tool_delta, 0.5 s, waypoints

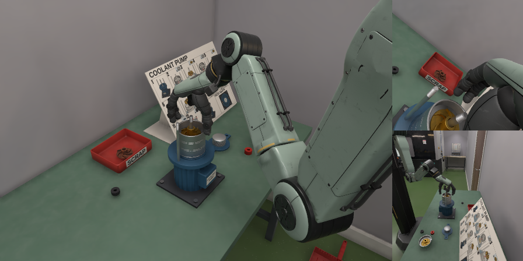R -11 445 669, 1 100 3, -81 -1 58, 90, tips 20 1 149, 31 110 150, 8 110 150, -14 51 69. Camera 678, 1 58 82, 100 -1 0

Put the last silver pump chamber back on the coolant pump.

R442481445500500500506t499498500i499504500m500504500r500498510
